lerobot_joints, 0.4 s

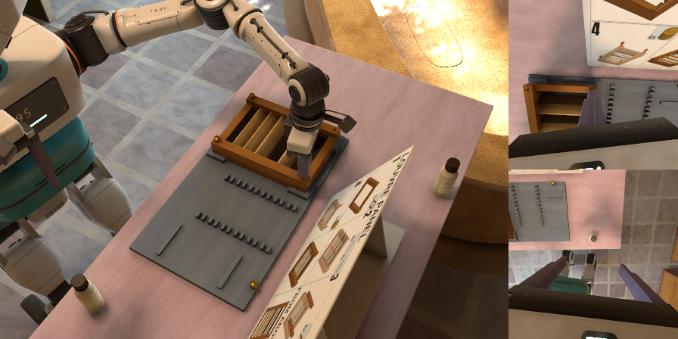R joints 151 29 -112 95 -38 99 -120, 349 -130 332, 0 0 -100, 0 -100 0, 128. L joints 111 45 -116 66 108 -85 38, 564 374 86, 1 0 -100, 35 -94 0, 0. Torso joints 239. Base. Camera 957 -227 1023, -41 45 -79, 77 64 -3
{"right_j1.pos": 151.4, "right_j2.pos": 29.4, "right_j3.pos": -111.5, "right_j4.pos": 95.4, "right_j5.pos": -37.6, "right_j6.pos": 98.8, "right_j7.pos": -120.3, "right_grip.pos": 100, "left_j1.pos": 110.5, "left_j2.pos": 44.7, "left_j3.pos": -116.3, "left_j4.pos": 66.2, "left_j5.pos": 107.8, "left_j6.pos": -85.3, "left_j7.pos": 38.3, "left_grip.pos": 0, "t1.pos": 239.5, "forward.pos": 0.0, "left.pos": 0.0, "turn_left.pos": 0.0}

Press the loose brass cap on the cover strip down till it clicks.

{"right_j1.pos": 150.9, "right_j2.pos": 28.8, "right_j3.pos": -111.6, "right_j4.pos": 94.6, "right_j5.pos": -37.7, "right_j6.pos": 98.9, "right_j7.pos": -120.6, "right_grip.pos": 100, "left_j1.pos": 107.4, "left_j2.pos": 44.1, "left_j3.pos": -116.2, "left_j4.pos": 64.8, "left_j5.pos": 107.4, "left_j6.pos": -83.5, "left_j7.pos": 37.6, "left_grip.pos": 0, "t1.pos": 238.9, "forward.pos": -0.1, "left.pos": 0.0, "turn_left.pos": 0.0}
